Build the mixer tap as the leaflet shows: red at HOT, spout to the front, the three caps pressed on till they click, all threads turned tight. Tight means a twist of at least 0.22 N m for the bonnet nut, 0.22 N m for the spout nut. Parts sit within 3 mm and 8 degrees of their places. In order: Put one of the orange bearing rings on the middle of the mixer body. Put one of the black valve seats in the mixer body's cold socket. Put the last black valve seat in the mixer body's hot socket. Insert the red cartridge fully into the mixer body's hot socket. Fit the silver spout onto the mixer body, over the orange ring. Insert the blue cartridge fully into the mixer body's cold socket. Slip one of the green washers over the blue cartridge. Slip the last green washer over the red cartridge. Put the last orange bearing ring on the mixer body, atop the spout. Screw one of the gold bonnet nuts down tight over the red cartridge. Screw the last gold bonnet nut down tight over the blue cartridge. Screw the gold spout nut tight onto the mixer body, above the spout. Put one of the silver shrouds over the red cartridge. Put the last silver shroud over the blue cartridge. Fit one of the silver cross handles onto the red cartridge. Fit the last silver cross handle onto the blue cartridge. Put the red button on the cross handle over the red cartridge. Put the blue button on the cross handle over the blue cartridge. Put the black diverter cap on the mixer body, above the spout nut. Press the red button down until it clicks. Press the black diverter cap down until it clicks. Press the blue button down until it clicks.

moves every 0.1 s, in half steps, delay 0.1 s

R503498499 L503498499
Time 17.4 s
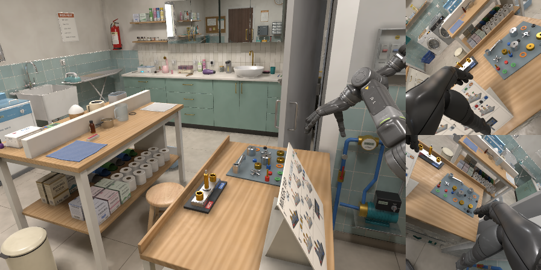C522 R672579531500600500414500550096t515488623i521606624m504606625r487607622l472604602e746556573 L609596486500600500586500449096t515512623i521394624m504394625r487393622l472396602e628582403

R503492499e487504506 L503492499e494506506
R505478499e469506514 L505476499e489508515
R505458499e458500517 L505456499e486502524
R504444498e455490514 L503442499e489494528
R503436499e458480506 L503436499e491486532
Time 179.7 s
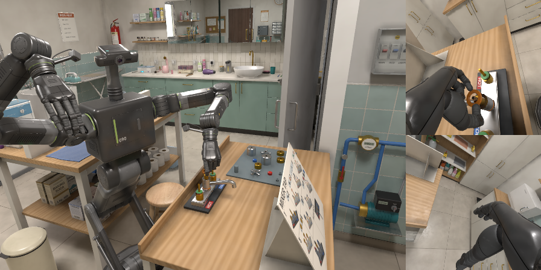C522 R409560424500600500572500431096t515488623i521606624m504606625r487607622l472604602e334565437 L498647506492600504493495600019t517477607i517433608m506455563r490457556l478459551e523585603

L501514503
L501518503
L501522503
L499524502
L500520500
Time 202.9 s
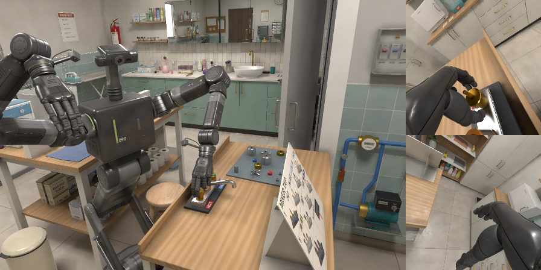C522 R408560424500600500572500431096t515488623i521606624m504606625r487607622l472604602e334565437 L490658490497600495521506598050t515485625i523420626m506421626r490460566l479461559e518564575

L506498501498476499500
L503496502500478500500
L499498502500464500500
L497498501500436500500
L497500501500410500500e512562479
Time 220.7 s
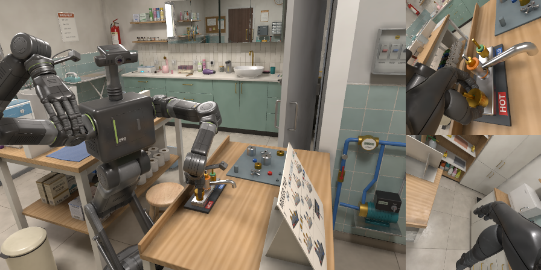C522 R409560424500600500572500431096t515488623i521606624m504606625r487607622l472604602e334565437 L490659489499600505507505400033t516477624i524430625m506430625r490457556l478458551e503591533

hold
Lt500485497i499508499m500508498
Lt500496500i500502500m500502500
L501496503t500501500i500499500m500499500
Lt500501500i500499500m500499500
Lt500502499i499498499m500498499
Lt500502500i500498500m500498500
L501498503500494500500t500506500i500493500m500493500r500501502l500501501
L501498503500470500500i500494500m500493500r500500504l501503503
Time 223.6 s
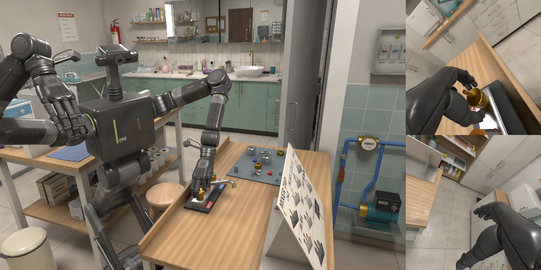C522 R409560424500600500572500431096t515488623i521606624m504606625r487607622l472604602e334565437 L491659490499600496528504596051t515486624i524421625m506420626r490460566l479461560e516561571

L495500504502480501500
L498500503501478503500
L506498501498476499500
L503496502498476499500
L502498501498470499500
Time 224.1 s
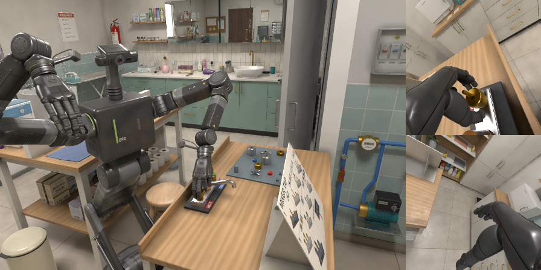C522 R409560425500600500572500431096t515488623i521606624m504606625r487607622l472604602e334565437 L491659490499600496510504599051t515486624i524421625m506420626r490460566l479461560e520569577

L499500502500446500500
L499500502500420500500e515562495
L500496500500398500500
L500496500498386499500e489528418
L498498499500378500500
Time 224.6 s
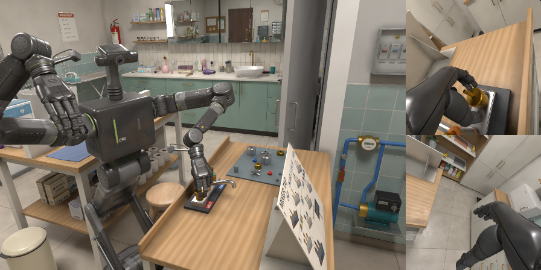C522 R409560425500600500572500431096t515488623i521606624m504606625r487607622l472604602e334565437 L491659490502600496450504587051t515486624i524421625m506420626r490460566l479461560e522581572

L498500499501378498500
L497500501503378499500e456512376
L499500502503378499500
L499498502501376498500e445508395
L499500502503378499500e450518414
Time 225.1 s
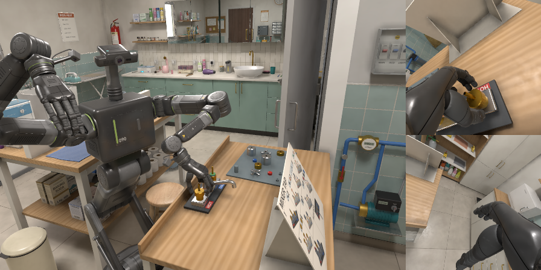C522 R408560424500600500572500431096t515488623i521606624m504606625r487607622l472604602e334565437 L491659489504600499400504506051t515486624i524421625m506420626r490460566l479461560e513586547

L499498502503390499500e453500429
Re500500500 L498500503503408499500e457484446
L501498503501440498500e468474463
L501496503500470500500
hold
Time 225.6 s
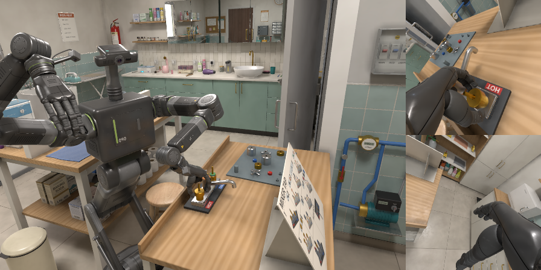C522 R409560424500600500572500431096t515488623i521606624m504606625r487607622l472604602e334565437 L490659489505600503417505445051t515486624i524421625m506420626r490460566l479461560e505584536

hold
hold
L500498500500502500500t500496500i500504500m500505499
L500500500t500490500i500510500m500510500
Lt500494500i500503500m500503499
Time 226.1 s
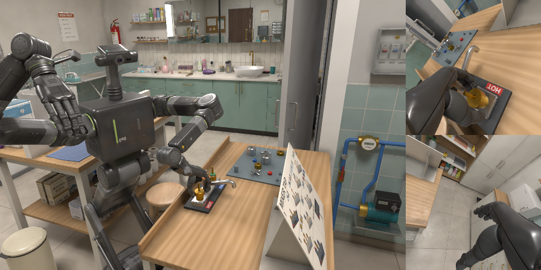C522 R409560424500600500572500431096t515488623i521606624m504606625r487607622l472604602e334565437 L490659489504600503417505445043t515482624i524425625m506425625r490460566l479461560e505584535

Lt502478495i499510498m500510497r500500498l500500498
Lt500501500i500504500m500501500r500500501l501500500
Lt501487497i499508499m500507499r500500499l500500499
Lt503468489i498516496m499516495r500499498l500499498
Lt506452477i497524492m499523490r500500497l501500497
Lt505456480i497522493m499521491r500500497l501499497
L500498504500504500500t505458482i497522493r500500497
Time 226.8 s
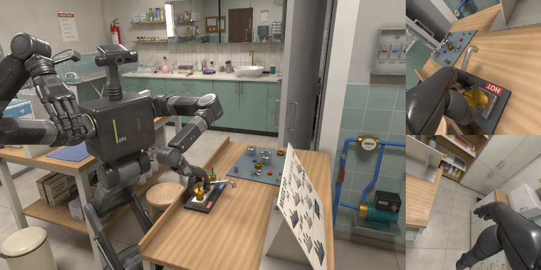C522 R409560424500600500572500431096t515488623i521606624m504606625r487607622l472604602e334565437 L490659489504600503416505445032t515476624i524430625m506429625r490460563l479461557e505584535

L500498504500526500500t504463485i497520494m500519493r500500497l500500498
L500498504500552500500t503468489i498517496m500516495r500500497l500500498
L501498505498582499500t502474492i498514497m501513496l500500498e517468531
L501498505498600499500t501479495i498511498m500511497r500499497l500499498
L501498505500608500500t501484496i498508498m501508498l500499498e531458559
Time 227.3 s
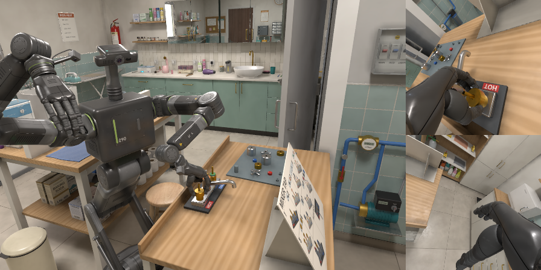C522 R409560424500600500572500431096t515488623i521606624m504606625r487607622l472604602e334565437 L490659489505600501402505480032t515477624i524430626m506429625r490460559l479460553e508579541

L502498504500612500500t500487497i499506498m500506498r500499498l500499498
L502500504500612500500t500488498i499506499m500505499e539470585
L502498504500614500500t500485497i499507499m500506498r499499499l500499499
L502498504500612500500t500477494i499511498m500510497e539484605
L502500504499614502500t500475493i498512497m500511496r500498499e538506614
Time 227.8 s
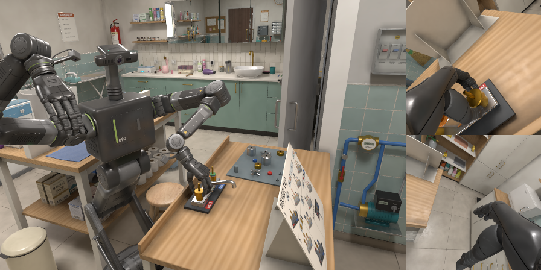C522 R409560424500600500572500431096t515488623i521606624m504606625r487607622l472604602e334565437 L490659490504600497423505564034t516478624i524429626m506429625r490458556l478458551e517573561

L502500504499614502500i498513497m500512496
L502500504499608502500t500477494
L503498502497578501500t500478494i499512497m500511497
L502498501497544501500t499479495
L502498501499522502500t499480495
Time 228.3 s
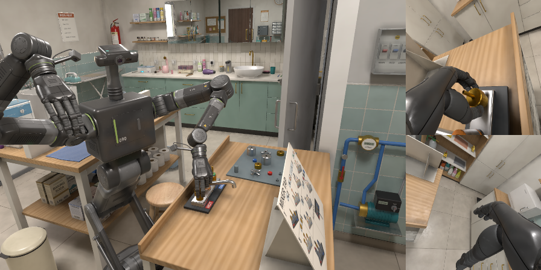C522 R409560424500600500572500431096t515488623i521606624m504606625r487607622l472604602e334565437 L490659490500600495494505600033t516477624i525430626m506429625r490457556l478458551e520570576

L502498501500516500500t499481495i498511498m500510497
L502498501500516500500t500482496i498510498
L502500501500514500500i498509498m501509497
L503500502500516500500t499483496
L502500504500516500500t499484496m501508497
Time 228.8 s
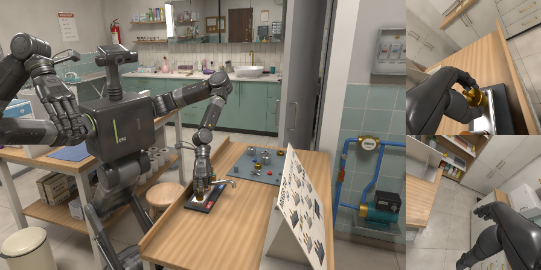C522 R408560424500600500572500431096t515488623i521606624m504606625r487607622l472604602e334565437 L490659490500600495507505600033t515478625i524430626m506429625r490457556l478458551e518566574

L502498504500516500500i499508498
L501500503499516502500t499485497m500508498
L501500503499516502500t499483496i498509498e484474479
L502500504500516500500t500481495i498510497m500510497e484476479
L502500504501516498500i498510498e491486488
